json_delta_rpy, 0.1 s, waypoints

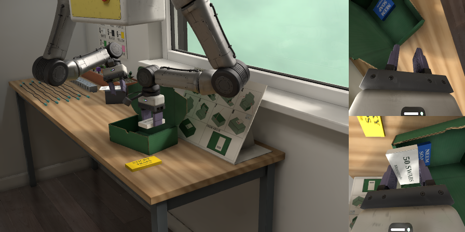R 104 -37 903, 0 0 -100, 4 100 0, 50. L 158 221 966, -24 -46 -86, -61 75 -23, 34. Base. Camera -932 -1156 1421, 68 66 -31, 69 -73 -3

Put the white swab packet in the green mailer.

{"right": {"position": {"x": 34.3, "y": 43.1, "z": -11.0}, "rotation": {"roll": 0.2, "pitch": -0.2, "yaw": -0.7}, "grip": 0.47}, "left": {"position": {"x": 6.8, "y": 14.3, "z": 22.8}, "rotation": {"roll": -6.7, "pitch": 8.5, "yaw": 11.5}}}
